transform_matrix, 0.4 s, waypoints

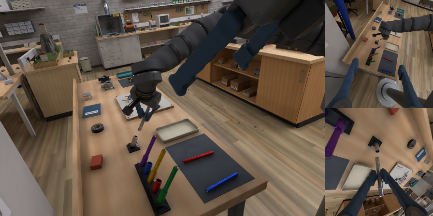R 696 -107 146, 32 -42 -85, 92 -8 39, 13. L 418 197 429, 50 -46 -73, -65 -76 3, 124. Camera 405 497 524, 29 -83 -47, -96 -28 -10
right matrix: 0.235 0.917 0.321 0.696 0.903 -0.084 -0.422 -0.107 -0.360 0.389 -0.848 0.146; gripper: 0.013
left matrix: 0.570 -0.652 0.500 0.418 -0.460 -0.757 -0.464 0.197 0.681 0.034 -0.731 0.429; gripper: 0.124

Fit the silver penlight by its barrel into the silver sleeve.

right matrix: 0.220 0.918 0.329 0.710 0.888 -0.049 -0.457 -0.099 -0.404 0.393 -0.826 0.127; gripper: 0.000
left matrix: 0.569 -0.653 0.500 0.418 -0.459 -0.757 -0.465 0.197 0.682 0.035 -0.731 0.429
